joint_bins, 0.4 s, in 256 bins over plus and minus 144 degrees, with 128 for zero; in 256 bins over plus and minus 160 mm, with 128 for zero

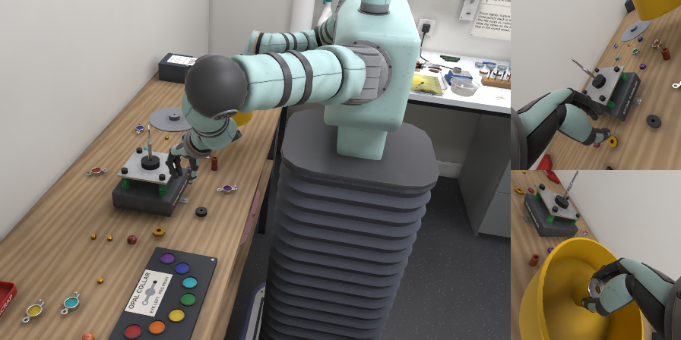R joints 15 57 -31 133 57 -84 64, 370 -213 157, 0 0 -100, 94 33 0, 23, tips 13 22 104, 20 57 105, 5 57 105. L joints 89 71 -120 132 28 -48 108, 376 194 157, 0 0 -100, -90 43 0, 24, tips 12 -21 105, 20 -58 105, 6 -58 105. Torso joints 345. Base. Camera 99 1081 822, 10 -82 -57, -98 -17 7

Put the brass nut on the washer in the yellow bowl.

145 119 122 125 137 113 137 25 128 128 128 128 128 128 128 128 128 126 127 128 125 127 130 127 126 128 135 128 128 121 128 128 122 128 128 128 128 128
